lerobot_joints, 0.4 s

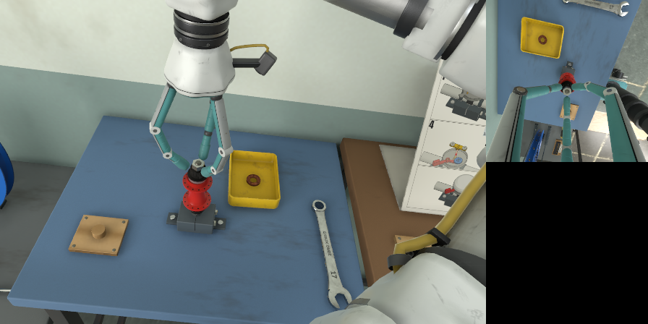R joints 113 50 -94 111 -78 94 79, 461 -153 160, 0 0 -100, -95 30 0, 24, tips 0 -19 199, 16 9 200, -16 9 199. Torso joints 262. Camera 86 -187 554, 70 -6 -71, 2 -99 11
{"j1.pos": 112.9, "j2.pos": 49.8, "j3.pos": -94.3, "j4.pos": 111.0, "j5.pos": -77.5, "j6.pos": 94.1, "j7.pos": 78.8, "grip.pos": 14, "thumb_x.pos": 0.0, "thumb_y.pos": -18.9, "thumb_z.pos": 199.4, "index_x.pos": 15.9, "index_y.pos": 8.7, "index_z.pos": 199.6, "middle_x.pos": -16.3, "middle_y.pos": 9.2, "middle_z.pos": 199.5, "t1.pos": 261.7}

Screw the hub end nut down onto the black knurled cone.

{"j1.pos": 109.8, "j2.pos": 49.8, "j3.pos": -90.1, "j4.pos": 111.2, "j5.pos": -79.1, "j6.pos": 96.2, "j7.pos": 20.9, "grip.pos": 14, "thumb_x.pos": 0.0, "thumb_y.pos": -18.9, "thumb_z.pos": 199.4, "index_x.pos": 16.4, "index_y.pos": 9.1, "index_z.pos": 199.6, "middle_x.pos": -16.3, "middle_y.pos": 9.5, "middle_z.pos": 199.4, "t1.pos": 261.6}
